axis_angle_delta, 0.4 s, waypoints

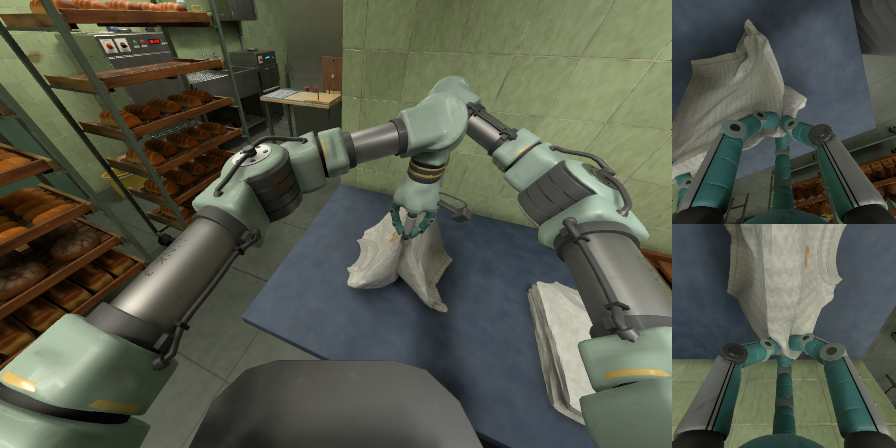R 660 -246 269, 13 -5 -99, 79 60 7, 4, tips 0 -11 146, 11 6 147, -6 4 148. L 473 -162 270, 0 0 -100, -92 38 0, 4, tips 0 1 147, 11 -9 147, -12 -9 146. Base. Head 0 42. Camera 111 -2 630, 74 0 -67, 0 -100 0

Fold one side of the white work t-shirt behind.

right position: 0.0 0.0 4.4; rotation: -0.44 0.71 -0.56 0.1; gripper: 4.1; thumb: 0.0 3.1 -2.2; index: -3.6 -2.0 -3.3; middle: 3.9 -2.3 -4.0
left position: 0.0 -0.1 4.3; rotation: -0.55 0.81 -0.21 0.1; gripper: 4.1; thumb: 0.0 -3.2 -2.5; index: -3.7 2.3 -3.4; middle: 3.5 2.2 -3.2
base: 0.0 0.0 0.0
